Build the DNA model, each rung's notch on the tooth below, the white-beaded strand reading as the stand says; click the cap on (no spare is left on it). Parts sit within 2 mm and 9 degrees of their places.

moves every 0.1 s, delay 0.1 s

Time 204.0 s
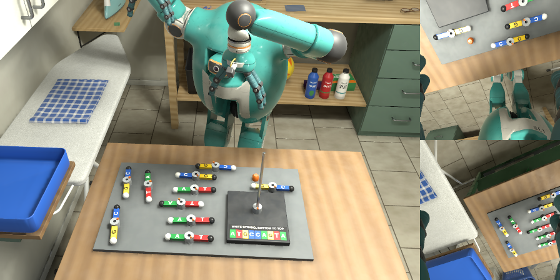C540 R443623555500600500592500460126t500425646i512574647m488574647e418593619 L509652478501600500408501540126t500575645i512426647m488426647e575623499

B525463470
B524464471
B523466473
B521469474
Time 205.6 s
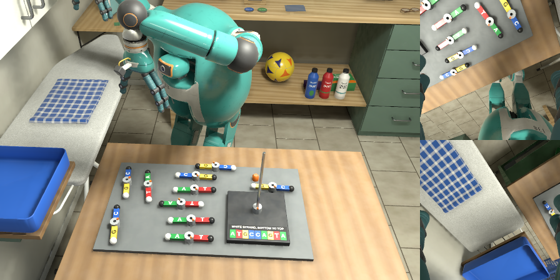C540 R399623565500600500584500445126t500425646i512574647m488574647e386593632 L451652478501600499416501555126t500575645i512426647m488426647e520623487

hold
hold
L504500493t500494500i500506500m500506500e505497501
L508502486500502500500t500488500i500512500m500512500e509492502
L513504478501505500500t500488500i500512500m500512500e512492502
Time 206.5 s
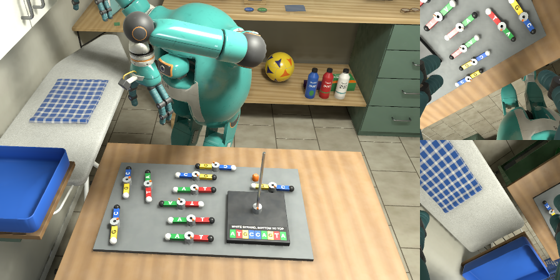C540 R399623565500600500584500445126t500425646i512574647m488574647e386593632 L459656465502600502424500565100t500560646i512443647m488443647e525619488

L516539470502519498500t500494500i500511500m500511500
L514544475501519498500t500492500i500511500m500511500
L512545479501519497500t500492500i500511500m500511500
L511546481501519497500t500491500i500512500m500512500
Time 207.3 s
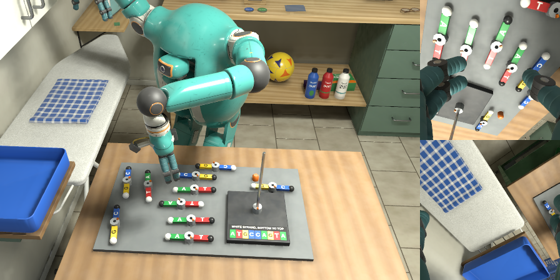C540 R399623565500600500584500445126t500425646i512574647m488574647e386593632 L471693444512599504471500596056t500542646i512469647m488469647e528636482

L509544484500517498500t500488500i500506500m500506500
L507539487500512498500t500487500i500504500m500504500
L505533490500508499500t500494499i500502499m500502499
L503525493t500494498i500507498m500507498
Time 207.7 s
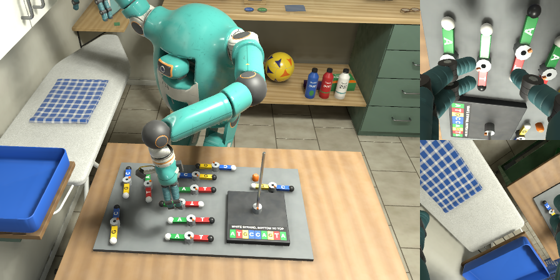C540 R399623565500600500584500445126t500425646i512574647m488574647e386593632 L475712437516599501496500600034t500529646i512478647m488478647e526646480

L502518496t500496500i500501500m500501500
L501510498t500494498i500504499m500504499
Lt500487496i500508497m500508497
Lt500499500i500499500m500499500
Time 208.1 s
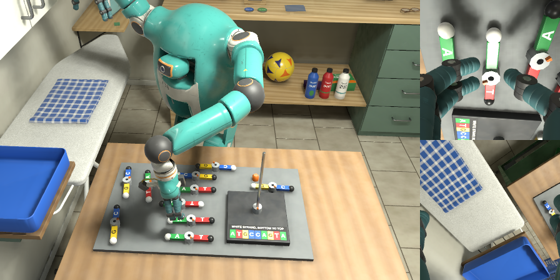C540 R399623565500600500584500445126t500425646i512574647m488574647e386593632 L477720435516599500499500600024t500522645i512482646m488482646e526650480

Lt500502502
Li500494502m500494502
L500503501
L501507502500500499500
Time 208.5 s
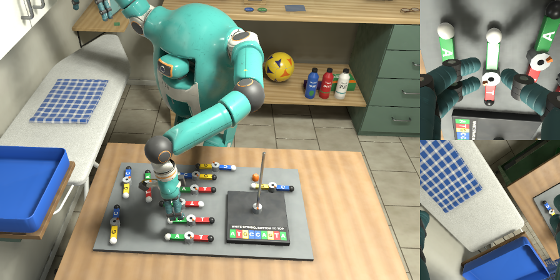C540 R399623565500600500584500445126t500425646i512574647m488574647e386593632 L477720435516599500499500600022t500520645i512482646m488482646e526650480

L501512502
L500515502
L500518501
L500518500
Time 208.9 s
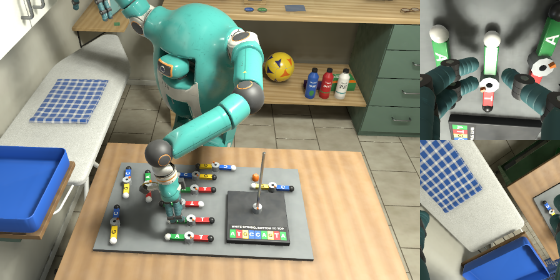C540 R399623565500600500584500445126t500425646i512574647m488574647e386593632 L477726436517599500499500600024t500521646i512480646m488480646e526653480

L500514500
L500509500
L500504500
hold
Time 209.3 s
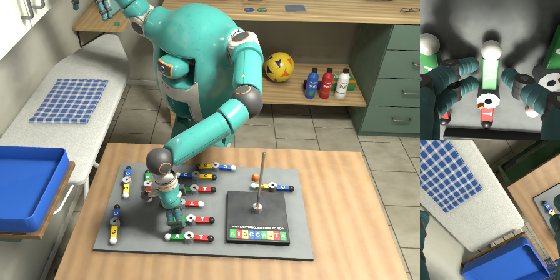C540 R399623565500600500584500445126t500425646i512574647m488574647e386593632 L477731436517599500499500600024t500521646i512480646m488480646e525655480

hold
L500500500t500495500i500504500m500504500
hold
Lt500495500i500504500m500504500
Lt500495500i500504500m500504500
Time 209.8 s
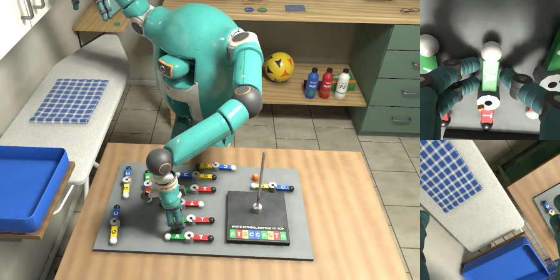C540 R399623565500600500584500445126t500425646i512574647m488574647e386593632 L477731436517599500499500600018t500518646i512483646m488483646e525656480

Lt500495500i500505500m500504500
Lt500498499i500501500m500501500
Lt500493497i500505498m500504498
Lt500488494i500509496m500509496
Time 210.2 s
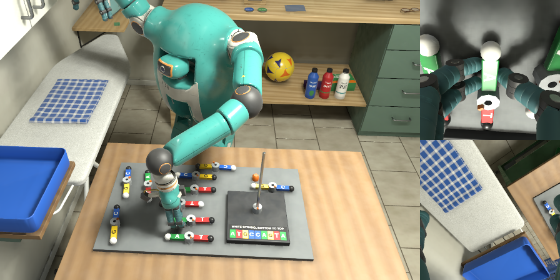C540 R399623565500600500584500445126t500425646i512574647m488574647e386593632 L477731436517599500499500600014t500516646i512484647m488484647e525656480

L500499500t500485493i500511495m500511495
L500492500m500511496
L500484500i500511496m500511496
L502475500t500486494
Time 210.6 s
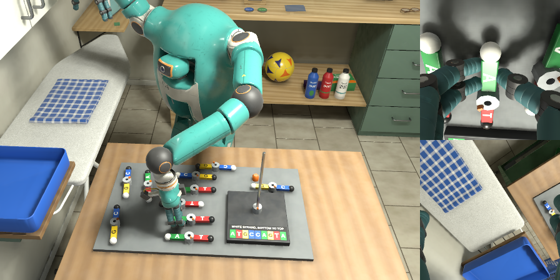C540 R399623565500600500584500445126t500425646i512574647m488574647e386593632 L477729436517599500499500600012t500514645i512485646m488485646e525655480

L504468501
L508460502
L512455503
L515452503
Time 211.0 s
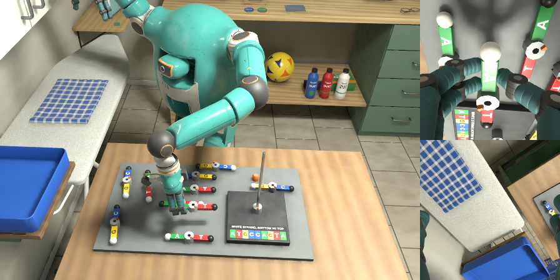C540 R399623565500600500584500445126t500425646i512574647m488574647e386593632 L480711436517599500499500600012t500514645i512485646m488485646e531645480

L516452503
L516451503
L517452503
L518453503
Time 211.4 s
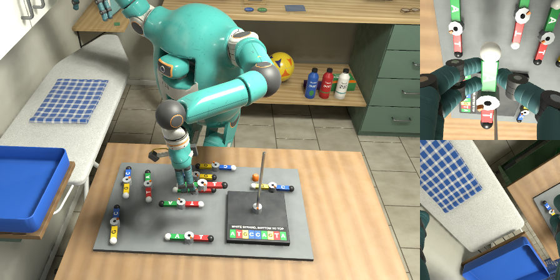C540 R399623565500600500584500445126t500425646i512574647m488574647e386593632 L487690437517599500499500600012t500514645i512485646m488485646e538636482

L518452503e511478508
L521454504e512478509
L526457505500500500500e516478510
L532463506500501501500e524481512
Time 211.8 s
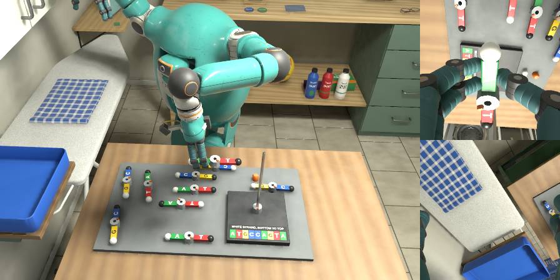C540 R399623565500600500584500445126t500425646i512574647m488574647e386593632 L495672439517599500499500600012t500514645i512485646m488485646e542629485

L537471507500503502500e530487512
L542482507500503502500e536494513
L544492507501503502500
L540500507501502502500
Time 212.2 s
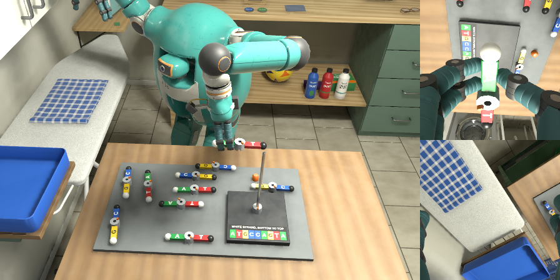C540 R399623565500600500584500445126t500425646i512574647m488574647e386593632 L512661442514599499502500600012t500514645i512485646m488485646e555623491

L533504506500502502500
L525506504
L518505502
L509504501
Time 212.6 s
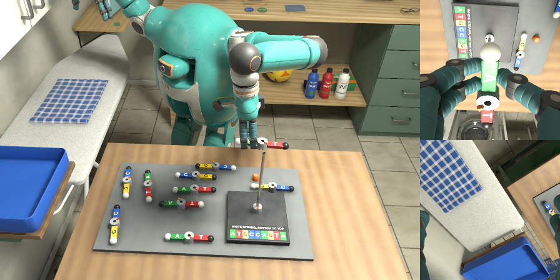C540 R399623565500600500584500445126t500425646i512574647m488574647e386593632 L525662444511599499505500600012t500514645i512485646m488485646e568625496

L502504500
hold
hold
hold
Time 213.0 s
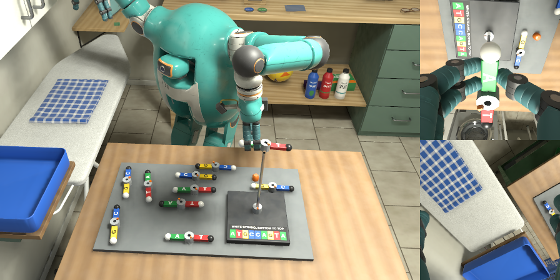C540 R399623565500600500584500445126t500425646i512574647m488574647e386593632 L526664444512599499505500600012t500514645i512485646m488485646e570626497

L499504500499500499500
L499507499498500499500
L500509499
L500509499
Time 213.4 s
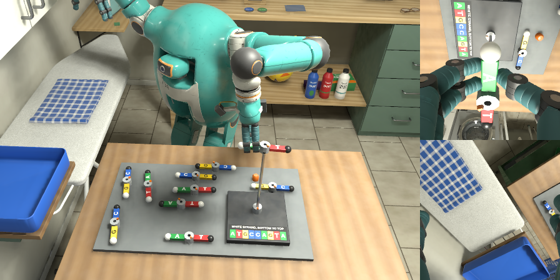C540 R399623565500600500584500445126t500425646i512574647m488574647e386593632 L526666444513599498505502600012t500514645i512485646m488485646e570626497

L500509500
L500510500
L500514500
L500520500
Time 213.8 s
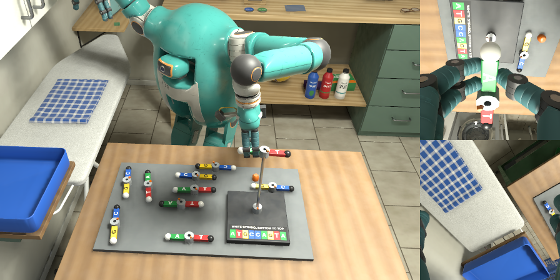C540 R399623565500600500584500445126t500425646i512574647m488574647e386593632 L526670444513599498505502600012t500514645i512485646m488485646e571627497

L500528500500500499500
L500535500
L499539500
L499541500
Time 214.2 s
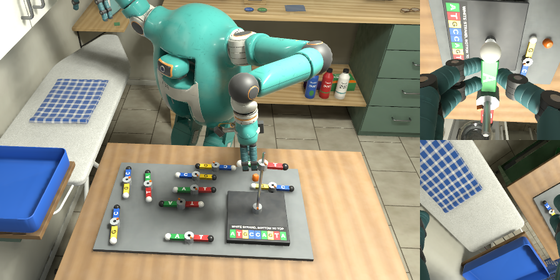C540 R399623565500600500584500445126t500425646i512574647m488574647e386593632 L526684444514599498505502600012t500514645i512485646m488485646e573630497

L500542500
L500542500e501506498
L500542500499500499500e498506497
L499540500e496507495
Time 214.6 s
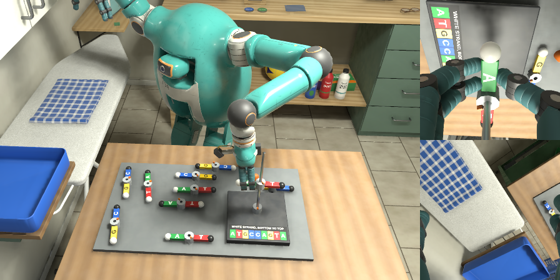C540 R399623565500600500584500445126t500425646i512574647m488574647e386593632 L526702444514599498505502600012t500514645i512485646m488485646e573634497

L500537500
L500531500
L500522500
L500515500
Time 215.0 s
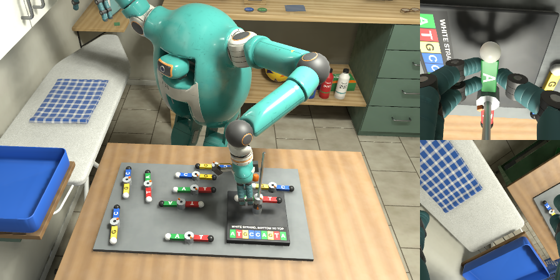C540 R399623565500600500584500445126t500425646i512574647m488574647e386593632 L526718444515599497505502600012t500514645i512485646m488485646e571638494

L500509500
L500507500
hold
hold
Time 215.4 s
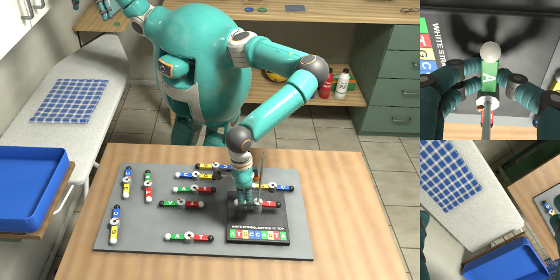C540 R399623565500600500584500445126t500425646i512574647m488574647e386593632 L526721444515599497505502600012t500514645i512485646m488485646e571639494

hold
Lt500493497i500506498m500506498
Lt500501500i500501500m500501500
Lt500502500i500498500m500499500
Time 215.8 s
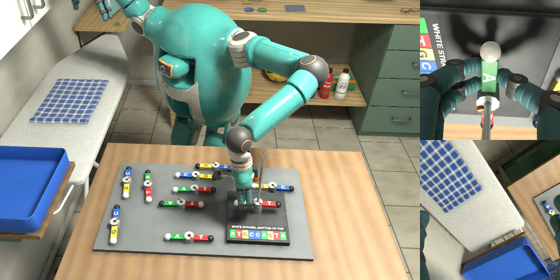C540 R399623565500600500584500445126t500425646i512574647m488574647e386593632 L526721444515599497505502600013t500515645i512485646m488485646e571639494

Lt500502500i500497500m500497500
Lt500503500i500496500m500496500
hold
Lt500503500
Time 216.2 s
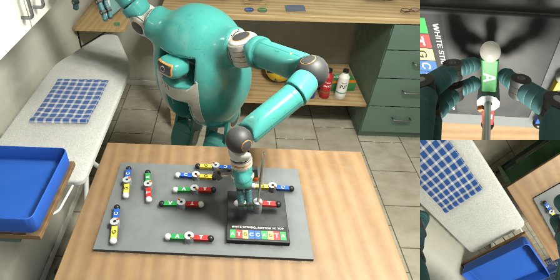C540 R399623565500600500584500445126t500425646i512574647m488574647e386593632 L526721444515599497505502600019t500518645i512482646m488482646e571639494

hold
L498496500
L495489501t500501500
L489483501
L484483501
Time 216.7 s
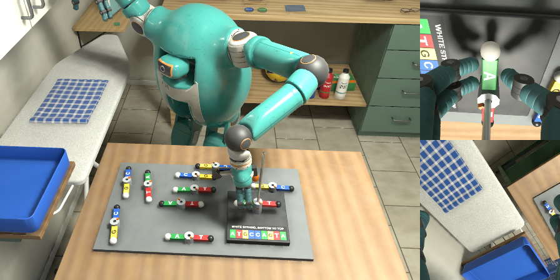C540 R399623565500600500584500445126t500425646i512574647m488574647e386593632 L525719444514599497505502600023t500520645i512480647m488481646e571638494

L476487502
L470493503501499499500
L462498505
L455501506
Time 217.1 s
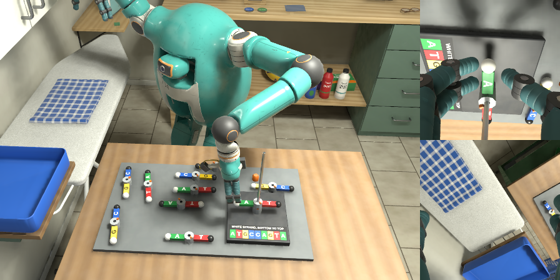C540 R399623565500600500584500445126t500425646i512574647m488574647e386593632 L516713445515599498505502600023t500521645i512480647m488481646e565637491

L450504507500499499500e462503485
L447506508501498499500e457503486
L447507508501498500500
L448509507
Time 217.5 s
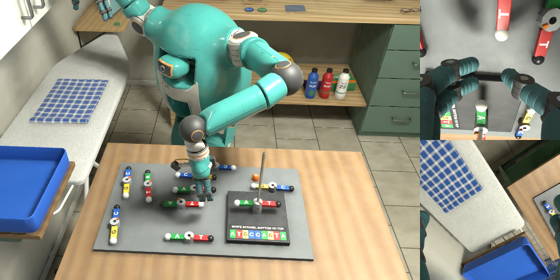C540 R399623565500600500584500445126t500425646i512574647m488574647e386593632 L494715448516599499503501600023t500521645i512480647m488481646e549639484

L452510507500499500500
L460511506500499499500
L471512504
L481514503
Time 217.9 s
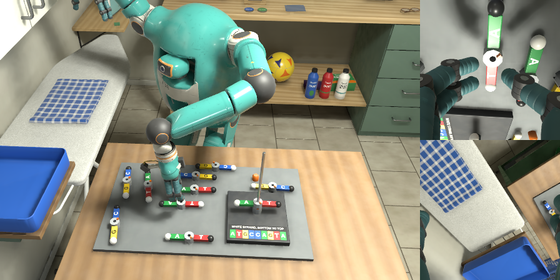C540 R399623565500600500584500445126t500425646i512574647m488574647e386593632 L474719451517599500501500600023t500521645i512480647m488481646e531643481

L490511502500500501500
L497505500
hold
hold
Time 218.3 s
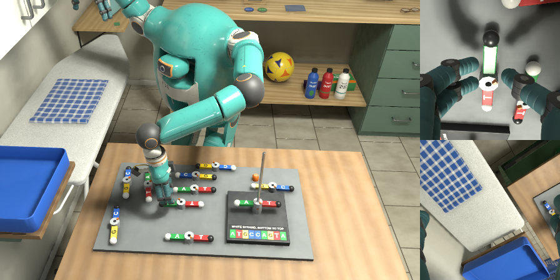C540 R399623565500600500584500445126t500425646i512574647m488574647e386593632 L468723452517599500501500600023t500521645i512480647m488481646e526646480

hold
L500506500
L500512500
L500516500
L501516500
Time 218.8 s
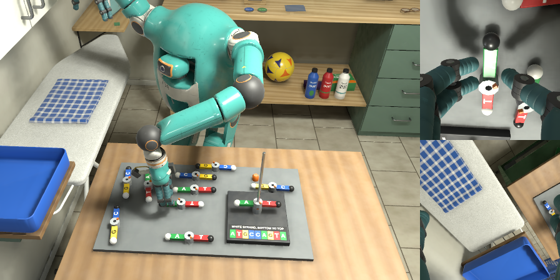C540 R399623565500600500584500445126t500425646i512574647m488574647e386593632 L468726452516599500501500600023t500521645i512480647m488481646e525648480

L501513500
L500508500
hold
hold
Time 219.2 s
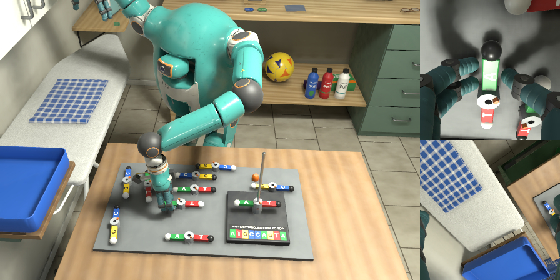C540 R399623565500600500584500445126t500425646i512574647m488574647e386593632 L468731452517599500501500600023t500521645i512480647m488481646e525650480

hold
Lt500495500i500505500m500504500
hold
Lt500495500m500504500
Lt500495500i500505500m500505500
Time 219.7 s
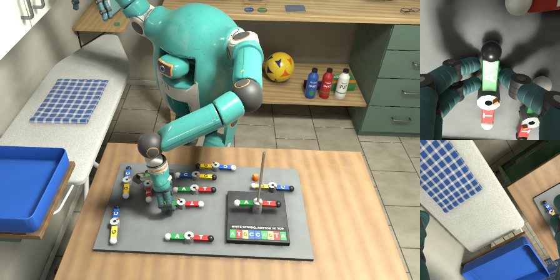C540 R399623565500600500584500445126t500425646i512574647m488574647e386593632 L468731452516599499501500600017t500517645i512482647m488484646e525650480

Lt500498500i500506500m500505500
Lt500501500m500499500
Lt500496498i500504498m500503498
Lt500489495i500507496m500507497
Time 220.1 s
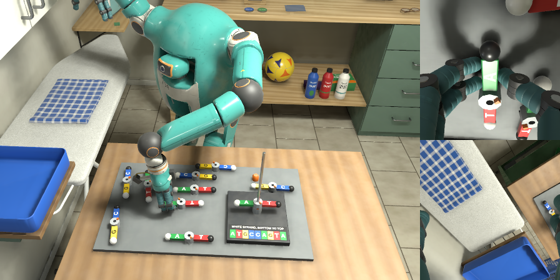C540 R399623565500600500584500445126t500425646i512574647m488574647e386593632 L468731452516599499501501600015t500517646i512484648m488485647e525650480

Lt500484493i500510495m500511496
Lt500484493i500511496m500511496
L500496500m500512496
L500488500t500486494
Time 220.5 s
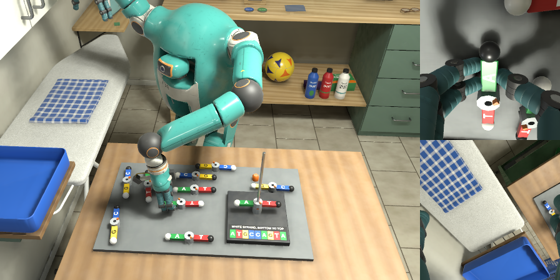C540 R399623565500600500584500445126t500425646i512574647m488574647e386593632 L468731452517599500501500600012t500514645i512485646m488485646e525650480

L501477499500499500500
L504469499500497500500
L508464496500490500500e508480502
L512465491500478500500e508481503
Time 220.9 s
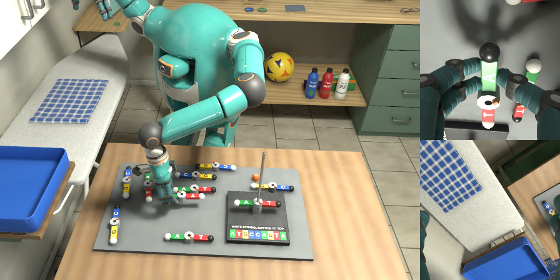C540 R399623565500600500584500445126t500425646i512574647m488574647e386593632 L470721451516599500497500600012t500514645i512485646m488485646e527646480

L515467487500467500500
L516470487501463500500
L518473488500461500500
L520473488500461500500
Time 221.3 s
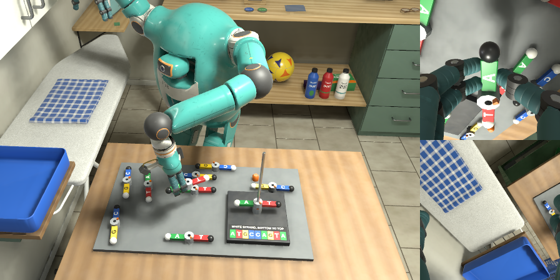C540 R399623565500600500584500445126t500425646i512574647m488574647e386593632 L477705446513599509444500583012t500514645i512485646m488485646e532638482

L521473489500461501500
L522473491499461501500
L524473493499461500500
L525473494500461499500e520486507
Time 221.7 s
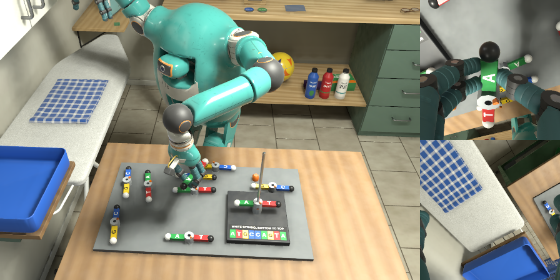C540 R399623565500600500584500445126t500425646i512574647m488574647e386593632 L487693442505599513407500537012t500514645i512485646m488485646e540634483

L524474496500462500500e520485507
L524474497500462500500
L525474499500461499500
L525473501500460499500
